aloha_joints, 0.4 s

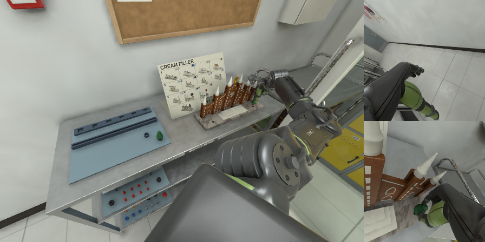R joints 124 120 -109 61 60 -56 17, 125 -852 76, 1 0 -100, 34 -94 0, 9, tips 15 31 125, 16 65 126, 6 45 63, -10 43 56, -22 42 51. L joints -23 62 70 134 67 -113 37, 268 482 256, 1 1 -100, -85 -53 -1, 96, tips 15 12 123, 21 -106 124, 4 -106 125, -13 -107 122, -28 -104 102. Torso joints 443. Base. Head -52 46. Camera 69 -65 565, 43 -55 -72, -79 -61 0
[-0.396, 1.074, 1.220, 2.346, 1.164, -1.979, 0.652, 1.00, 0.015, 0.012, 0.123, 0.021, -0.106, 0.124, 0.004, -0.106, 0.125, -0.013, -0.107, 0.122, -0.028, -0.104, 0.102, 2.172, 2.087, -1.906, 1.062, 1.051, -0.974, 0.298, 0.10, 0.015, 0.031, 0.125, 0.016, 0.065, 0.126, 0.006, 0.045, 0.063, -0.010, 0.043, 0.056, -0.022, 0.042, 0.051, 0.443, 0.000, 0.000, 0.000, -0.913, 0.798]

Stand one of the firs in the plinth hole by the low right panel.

[-0.396, 1.074, 1.220, 2.346, 1.164, -1.979, 0.652, 1.00, 0.015, 0.012, 0.123, 0.021, -0.106, 0.124, 0.004, -0.106, 0.125, -0.013, -0.107, 0.122, -0.028, -0.104, 0.102, 2.176, 2.098, -1.924, 1.073, 1.041, -0.955, 0.311, 0.00, 0.016, 0.040, 0.122, 0.017, 0.055, 0.123, 0.006, 0.045, 0.063, -0.010, 0.043, 0.056, -0.021, 0.041, 0.051, 0.443, 0.000, 0.000, 0.000, -0.912, 0.798]
